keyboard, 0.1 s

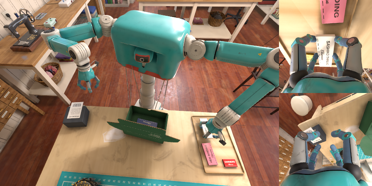R -290 560 446, -8 99 -15, 33 -12 -94, 43, tips 0 -28 123, 28 0 123, 0 28 123, -28 0 123. L 379 744 252, -1 100 1, -70 0 -71, 60, tips 0 37 122, 37 0 123, 0 -36 123, -37 0 123. Base. Camera 1683, -2 81 58, 100 2 0

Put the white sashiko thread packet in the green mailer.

R> x1 L> a15 r15 q6 x15
